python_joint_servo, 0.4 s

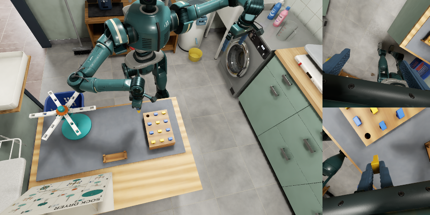R joints 70 58 -66 118 -96 102 3, 396 -251 209, -1 -2 -100, 81 -59 0, 15. L joints 139 53 -110 92 120 -109 39, 415 302 462, 0 0 -100, 0 -100 0, 110. Torso joints 480. Base. Camera 847 -429 1070, -39 29 -87, 49 87 7
right.servo_j([1.229, 1.020, -1.156, 2.059, -1.674, 1.781, 0.047])
right.gripper.move(0.015)
left.servo_j([2.427, 0.927, -1.914, 1.613, 2.089, -1.906, 0.686])
left.gripper.move(0.110)
torso.move(0.480)
base.move(0.000, 0.000, 0.000)

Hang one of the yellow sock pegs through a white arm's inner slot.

right.servo_j([1.288, 1.336, -1.023, 2.063, -1.498, 1.886, 0.416])
right.gripper.move(0.000)
